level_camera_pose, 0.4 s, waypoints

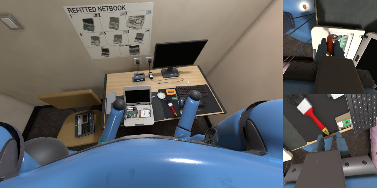R 336 759 290, -1 100 -1, 99 1 -10, 32. L -133 755 227, -1 100 0, 3 0 100, 20. Base. Head -5 60. Camera 1614, 0 87 50, 100 0 0
R584690322499600499599501490032 L467689307499600500503500600020 B500500500 E500500

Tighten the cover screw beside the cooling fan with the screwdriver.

R584690323 L467690307499600500581500559000
